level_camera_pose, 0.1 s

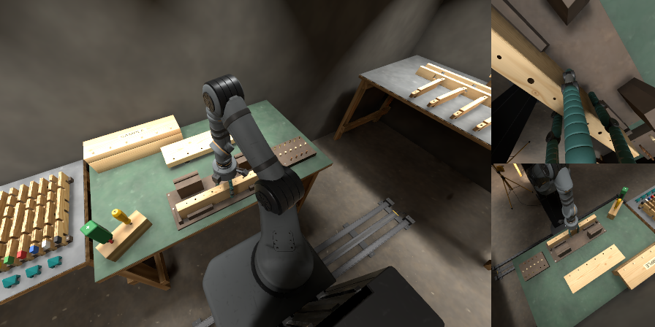R -86 812 491, 0 100 0, -48 0 88, 72. Base. Camera 865, 0 78 62, 100 0 0
R478703373500600500452500588072 B500500500

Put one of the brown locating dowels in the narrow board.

R478701372500600499452501588071
